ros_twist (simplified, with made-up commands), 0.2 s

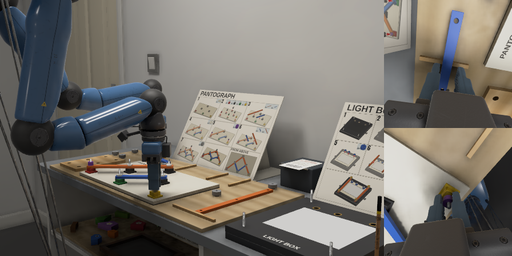R 304 -241 890, 0 0 -100, -72 -70 0, 17. L 590 158 887, 0 0 -100, -100 -1 0, 28. Base. Camera -429 -1256 1248, 64 75 -16, 76 -65 -1

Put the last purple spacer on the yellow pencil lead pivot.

right_twist: {linear: {x: 0.001, y: 0.000, z: -0.019}, angular: {x: 0.00, y: 0.00, z: 0.00}}
right_gripper: {position: 0.000}
left_twist: {linear: {x: 0.000, y: 0.000, z: 0.000}, angular: {x: 0.00, y: 0.00, z: 0.00}}
left_gripper: {position: 0.028}
cmd_vel: {linear: {x: 0.000, y: 0.000}, angular: {z: 0.00}}
